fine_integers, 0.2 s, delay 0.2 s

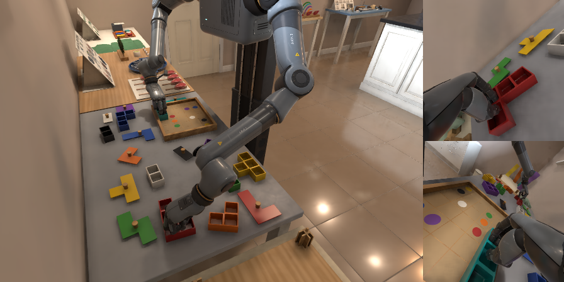R 315 -216 49, 2 4 -100, 24 97 5, 15, tips 16 31 123, 25 63 124, 6 62 124, -13 40 62. L 603 378 31, 7 -4 -100, -93 35 -8, 0, tips 16 -39 123, 24 -55 124, 6 -56 124, -13 -40 64. Base. Camera 801 772 674, -50 -62 -61, -77 63 0
31462,-21604,4936,3833,31005,737,1542,1622,3082,12320,2496,6300,12436,560,6248,12446,-1323,4047,6178,60344,37820,3102,-17613,25545,-1065,32,1646,-3852,12282,2423,-5519,12425,560,-5551,12372,-1315,-4025,6443,0,0,0

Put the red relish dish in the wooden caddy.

31465,-21600,5834,3833,31004,737,1564,1628,3045,12313,2549,6301,12447,560,6293,12445,-1315,4000,6653,60368,37798,4370,-17608,25538,-1075,0,2178,-6914,10713,2319,-3988,11744,560,-4222,11685,-1319,-4026,5988,2,-1,-2
